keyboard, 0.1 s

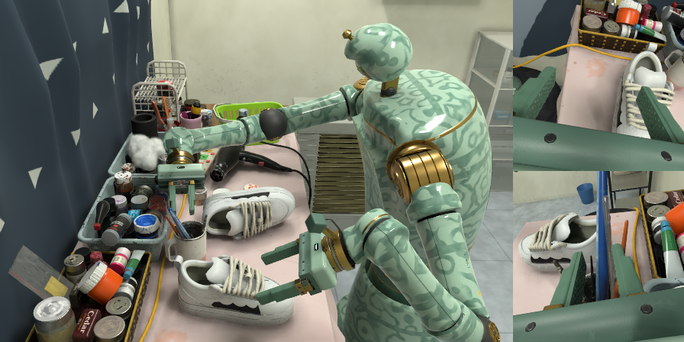R -156 610 898, 15 35 -93, -98 -4 -17, 30. L 32 566 627, -86 50 8, 9 0 100, 91. Camera 770, 1 49 87, 100 -2 0

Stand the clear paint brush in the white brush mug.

R> a2 r10 w11
